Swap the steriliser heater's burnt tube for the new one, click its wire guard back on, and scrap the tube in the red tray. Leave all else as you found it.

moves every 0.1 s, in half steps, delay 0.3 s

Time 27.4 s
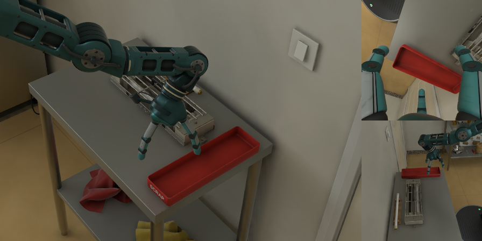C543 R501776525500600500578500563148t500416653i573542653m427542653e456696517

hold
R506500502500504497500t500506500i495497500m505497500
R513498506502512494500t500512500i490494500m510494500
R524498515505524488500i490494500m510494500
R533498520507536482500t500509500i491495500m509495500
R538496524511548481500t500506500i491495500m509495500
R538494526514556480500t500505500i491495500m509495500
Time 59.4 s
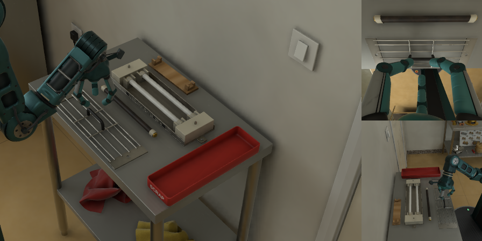C543 R449781572500600500515500401041t500471653i525514653m475515652e405755520

R500526500t500498500i502501500m499501500
R500552500
R497564499
R497558499
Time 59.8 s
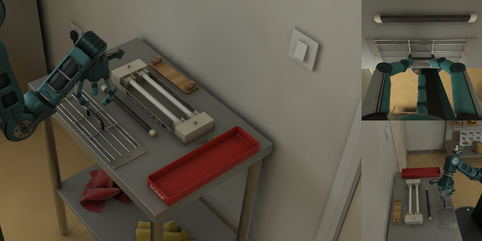C543 R449781572500600500515500401041t500471653i525514653m475515652e405755519

R496544498
R495530496
R495516496
hold
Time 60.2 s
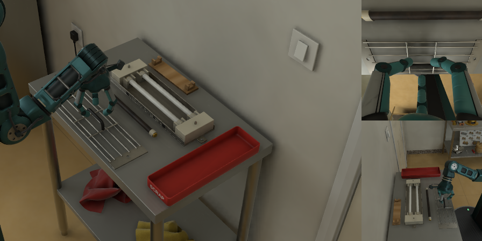C543 R448792572500600499515499401045t500469653i527515653m474515652e401756517

R500500500
hold
hold
hold
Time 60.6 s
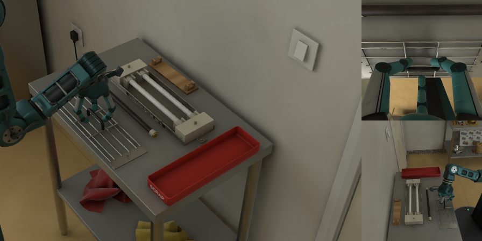C543 R448796571500600500515500401045t500469653i527515653m474515652e399756515

Rt500509500i492495500m508495502
hold
Rm509495501
Rm512493498
Rt500502499i498499499m513492496
Rt500503499i497498499m513492496
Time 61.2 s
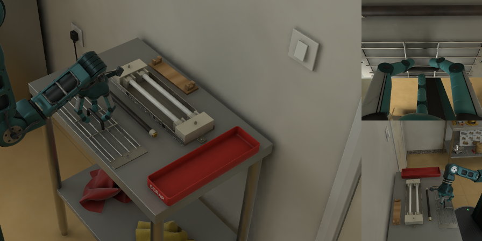C543 R448796571500600500515500401031t500476653i521512653m479512654e400756515

Rt500502499
Ri496498499m513492495
Rt500502499m514492493
Ri496497498
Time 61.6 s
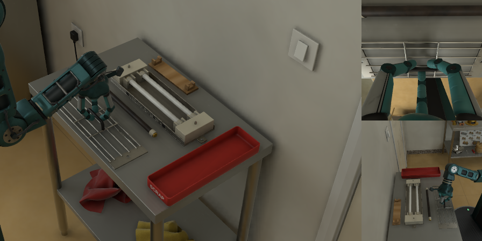C543 R448796571500600500515500401021t500478653i519511653m489506652e400756515

Rt500503499i495497498
Rt500504499i495497497
R500498500
R500482500
R500462500
R501440502
R504426502
R523424514
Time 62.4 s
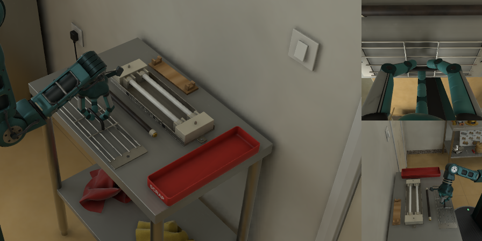C543 R448794571500600500515500401020t500478653i519511652m491505653e400756516

R547434525
R572458537
R587478546
R595490551
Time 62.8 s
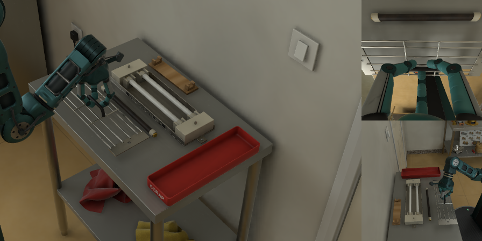C543 R449781572500600500515500401020t500478653i519511652m491505653e405755520

R595494551
R594496549502498499500
R594500549
R594504549
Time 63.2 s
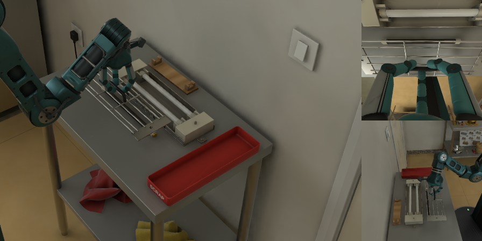C543 R468776582500600499515499401020t500478653i519511652m491505653e426749533

R590508547
R570512538
R547516525
R521512510
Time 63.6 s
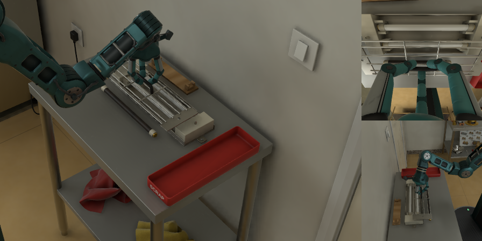C543 R488776593499600500516500401020t500478653i519511652m491505653e440739542

hold
hold
hold
hold
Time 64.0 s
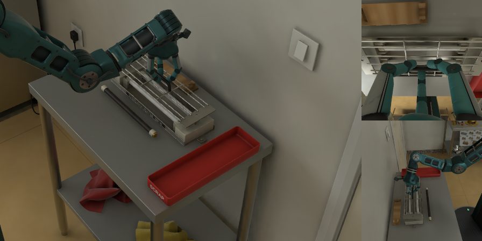C543 R496779597499600500516500401020t500478653i519511652m491505653e445735544

R500504500498500504500
R497510499497498509500
R496510498
R498510497498500504500
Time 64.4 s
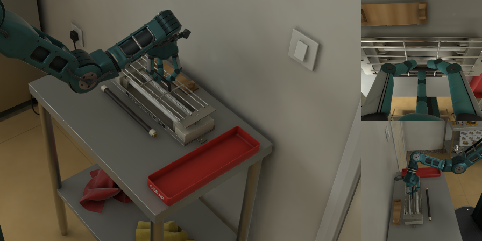C543 R496779597500600500516500401020t500478653i519511652m491505653e444735544

R499510498
R500512500500500500500
R499514503
R501512502
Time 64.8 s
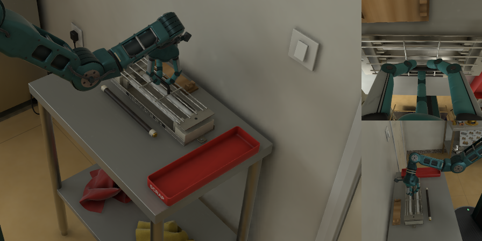C543 R495782597495600498516499401020t500478653i519511652m491505653e446733545

hold
R500500500
hold
hold
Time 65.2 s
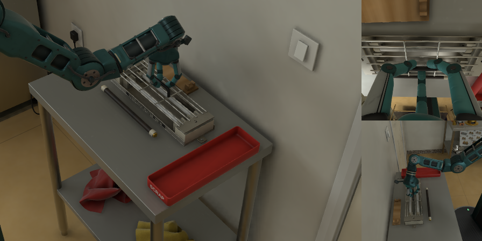C543 R496785597495600498516499401020t500478653i519511652m491505653e446733545

R501498502501500497500t500506499i501500500m502499499
R504500502504500495500
R505506504503500493500t500504498i497498499m506497497
R504512502503502493500t500508496i488493495m516491491
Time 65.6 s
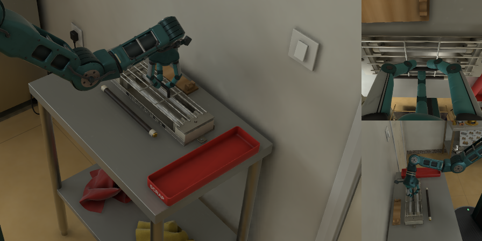C543 R496785597495600498516499401020t500478653i519511652m491505653e446734545

R502524503t500512493i482490490m523487485
R504534502i485491492
R504536502t500508497m519489488
R502532499t500503500i496498499m512493493
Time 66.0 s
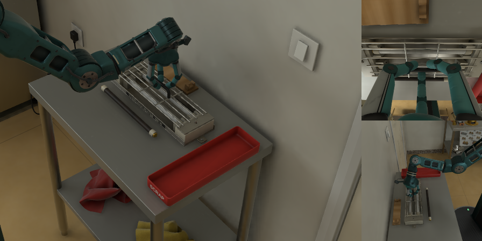C543 R496786597500600500515500401013t500484651i514508650m489506654e444735544

R498530494t500502500m504498495
R499532491t500493505i506503505m490506502
R499534491t500492506
Rt500490507i506503505
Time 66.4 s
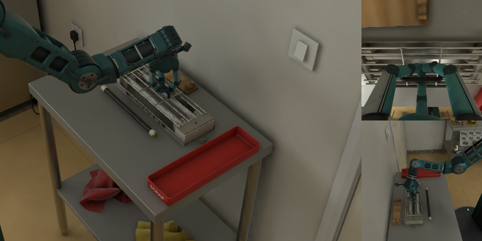C543 R497792598500600501515501401000t500491647i508505647m496502651e444735544

R499532491t500489507i507504505
Rt500487508i508505506
R499530491t500491506i506504505m501500501
R500516496t500496503i501501502m505497498
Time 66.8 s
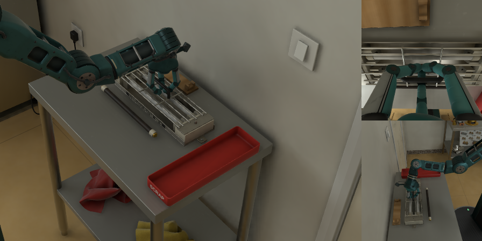C543 R497792598501600502516502401004t500491648i508505648m488507652e444735544

R499502498t500509496i487492492m519489488
R498488501t500519488i475486480m530483476
R497478499i476486481m525486480
R496476498t500515491i480489485m521488484
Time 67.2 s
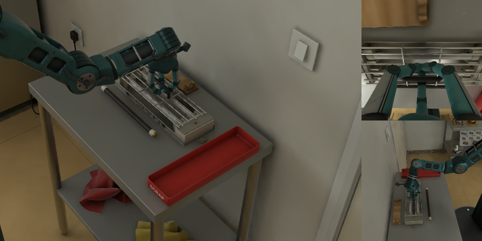C543 R497792598501600502516502401005t500490650i508505650m489506652e444735544

R496484498t500495504i505503504m494503504
R500484500t500498501i499500500m502499499
R501484502t500505497i491495494m510494493
Rt500510494i486492491m516491489
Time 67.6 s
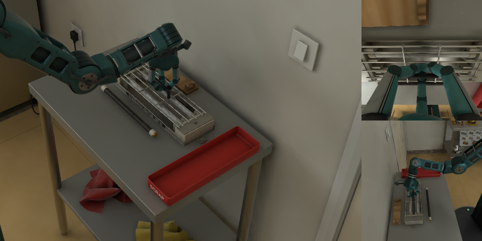C543 R497789597500600500515500401000t500493649i506503649m494503649e444736544

Rt500507496i490494493m514492491
R500490500t500506497i491495495
Rt500505498i492495496m512493493
Ri493496496m511494493
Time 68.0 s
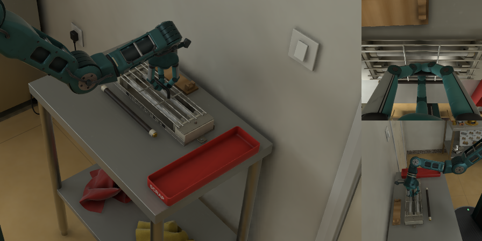C543 R497788597500600500515500401000t500492649i505503649m492505651e444735544

Rt500504498i494496496m510494494
Rt500503498i495497496m509495494
R501496502t500498500i500500499m504498497
R502500503t500488501i510506501m493504499
Rt500482502i517510503m486508500
R500496500t500483502i517510503m486508500
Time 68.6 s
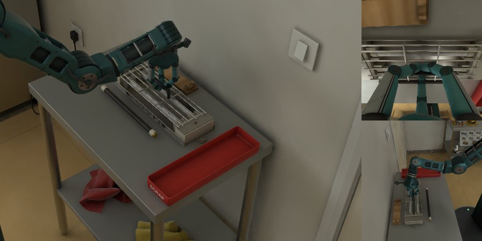C543 R497788598500600500515500401001t500491650i506503650m490506652e444735544

R499480498m488507500
R495462496m495503500
R479454490t500499500m499500500
R456464481
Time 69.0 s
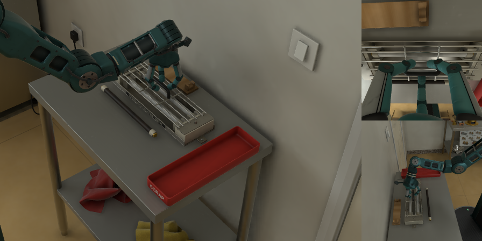C543 R497786598500600500515500401037t500473652i522513652m476514652e445735544

R434492471
R420520464
R416538462
R421542466
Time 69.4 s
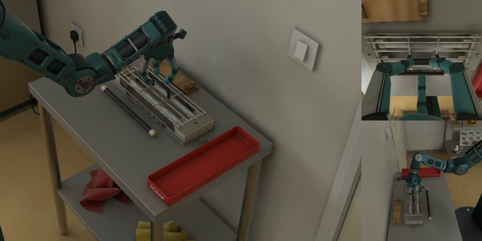C543 R491779595500600501515501401039t500472652i524514653m475514652e442737543

R437538472
R454530480
R476518489
hold
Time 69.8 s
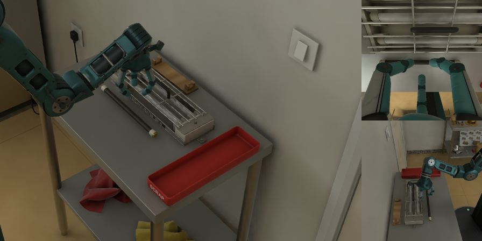C543 R474787587500600500515500401039t500472652i524514653m476514652e425749533

R500500500
hold
hold
R504522502
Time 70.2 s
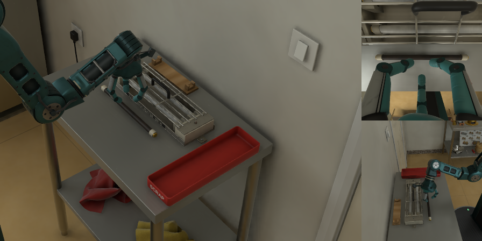C543 R470789586500600500515500401039t500472652i524514653m476514652e422750531

R509546506500498500500
R509558506
R508554505
R504544502
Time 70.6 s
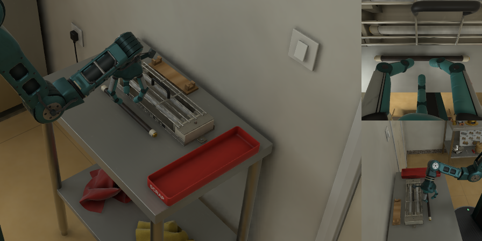C543 R471793587500600500516500401039t500472652i524514653m476514652e422750531

R500530500
R500516500
hold
hold
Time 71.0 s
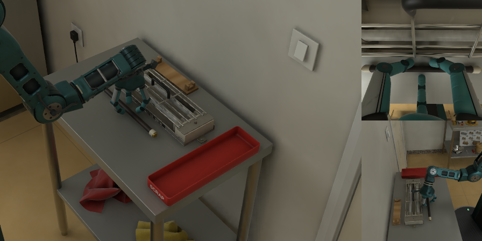C543 R472802587500600500516500401039t500472652i524514653m476514652e422750531

hold
Rt500504500i496498500m504498500
hold
Rt500504500m504498500
Rt500504500i496498500m504498500
Rt500504500i496498500m504498500
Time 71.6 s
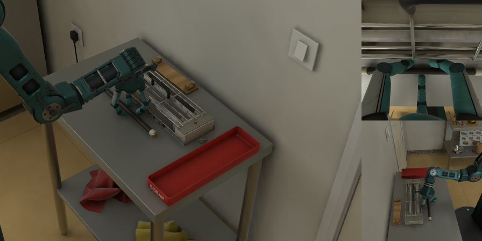C543 R472803587500600500516500401038t500473652i524514652m476514652e422750531

Rt500504500i496498500m504498500
Rt500504500i496498500m504498500
Rt500504500i496498500m500500501
Rt500505500i496498500
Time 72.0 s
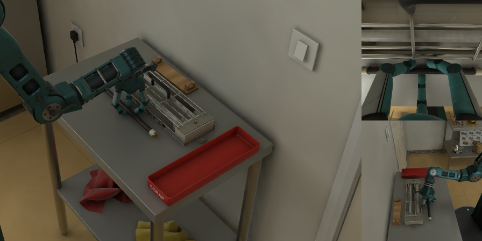C543 R472803587500600500516500401026t500479652i518511652m481511652e422750531

Rt500505500i501500500
Rt500505500
Rt500506500
Rt500507499m500500499
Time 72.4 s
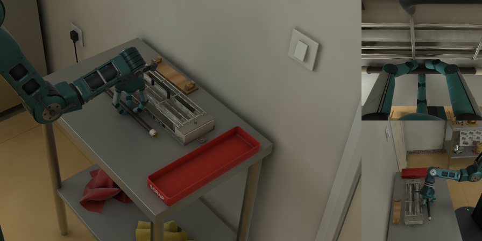C543 R472803587500600500516500401021t500482653i515509653m481511653e422750531

Rt500507499
Rt500508499
Rt500507499
R499502498t500505499i499499500
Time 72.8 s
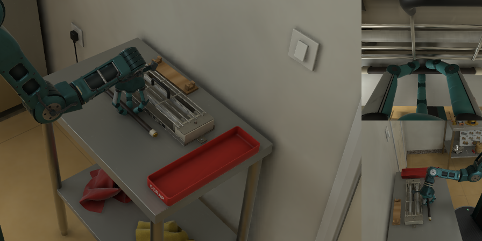C543 R472803587500600500516500401021t500486654i517510653m480511653e422750531

Rt500505497i494496497m508496497
Rt500508494i489494494m513492494
Rt500511493i486492493m517490492
Rt500510494i490494495
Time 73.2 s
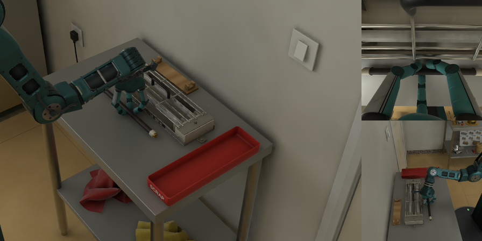C543 R472803587500600500516500401019t500491654i517510653m478512653e422750531

Ri495497498
Ri496497498
hold
hold
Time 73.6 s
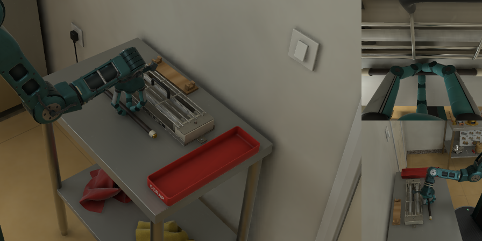C543 R472803587500600500516500401009t500493651i507504648m480512653e422750531

R500474500
R502446499500502500500
R506422491500506500500
R514418477500512500500
R530432450500528500500
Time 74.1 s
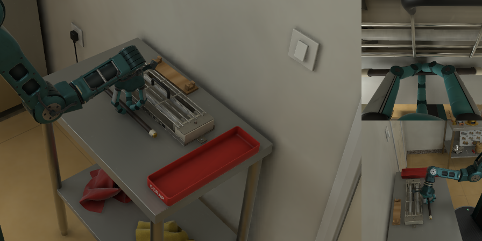C543 R472798587500600500516500401009t500493651i507504648m480512653e422750531

R542452425498542501500
R550470408498550501500
R555476405498552501500
R558484405500554500500
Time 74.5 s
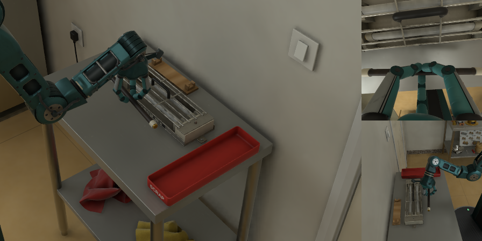C543 R478784578500600500498500400009t500493651i507504648m480512653e424750529

R561488410499554498500
R566494414497554499500
R571498418497554499500
R576506422499554498500
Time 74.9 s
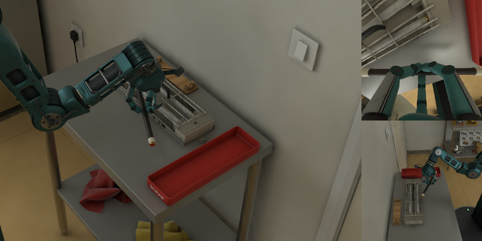C543 R488781561500600501465501406009t500493651i507504648m480512653e425750524

R581510426499554498500
R586516430499554498500
R589520435497554499500
R587522439499552498500
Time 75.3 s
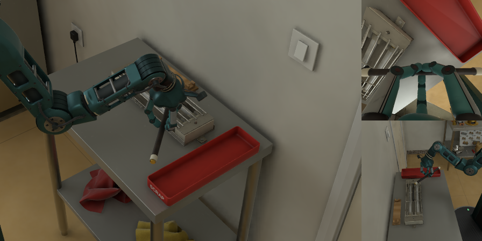C543 R505781542500600500428500430009t500493651i507504648m480512653e432748519

R581520445499546498500
R564516456499538498500
R547510470499526498500
R524506485499514498500
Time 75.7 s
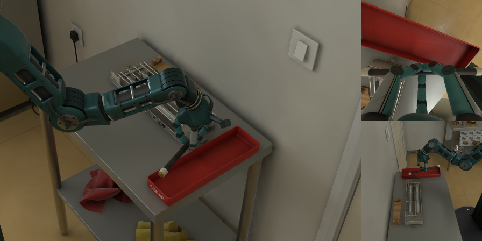C543 R521785530499600500410499457009t500493651i507504648m480512653e440744518

hold
hold
R499498503
hold
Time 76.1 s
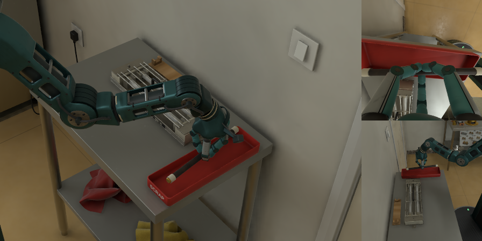C543 R529787525499600500404499473009t500493651i507504648m480512653e447740516

hold
R503520505
R505540508
R505556508
R503556505
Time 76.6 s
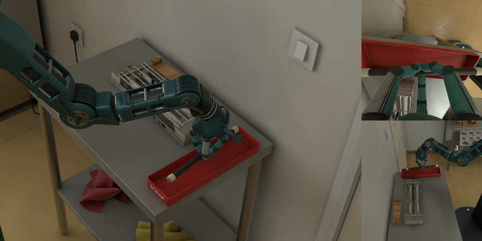C543 R529787525500600500404500473009t500493651i507504648m480512653e447740517

R501548502
R500532500501500497500
R500516500
hold
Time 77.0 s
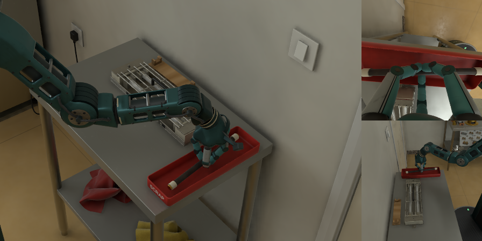C543 R530798526499600500404499472009t500493651i507504648m480512653e447740517

hold
hold
Rt500507496i497498498m514492494
Rt500497499i504502501m508495497
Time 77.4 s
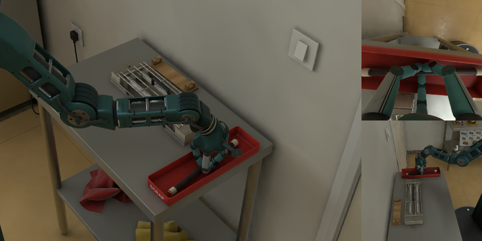C543 R530802526501600500404501472009t500493651i507504648m480512653e447740517

Rt500486500i512507503m501500499
Rt500482501i515509504m498501500
Rt500483501i515509504
Rt500491501i509505502
Rt500498500i504502501
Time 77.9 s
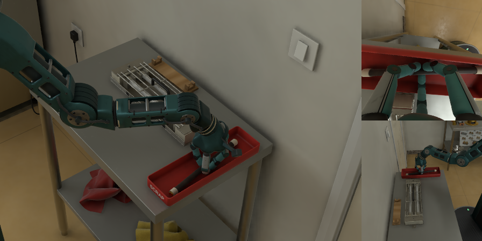C543 R530802526501600500404501472018t500485651i513507650m480512652e447740517

hold
R498490501
R497474502
R497450502i499500500
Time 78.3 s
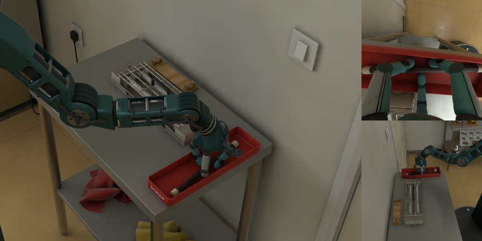C543 R530801526501600500404501473036t500473652i523513652m478513653e447740517

R497428502
R488414503
R476410504
R466422503
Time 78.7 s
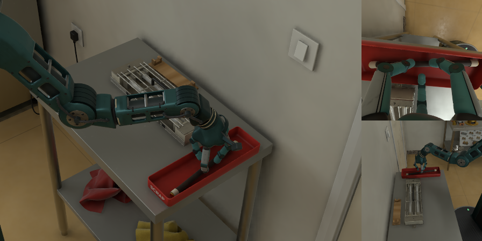C543 R529794527501600500404501472036t500474652i523513653m478513653e446740517

R468438502
R478460502
R491482501
hold
